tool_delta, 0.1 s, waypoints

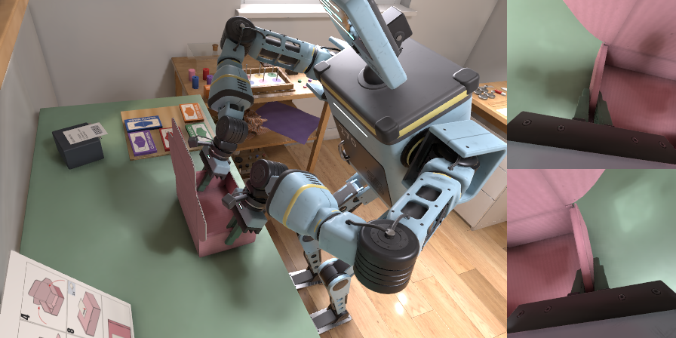R -85 738 764, -39 90 -17, -39 0 92, 9. L 10 713 555, -40 90 -19, -39 2 92, 10. Base. Camera 760, 7 65 76, 99 -10 0

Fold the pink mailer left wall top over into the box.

R500500501501501500491 L486498528503499500496 B500500500
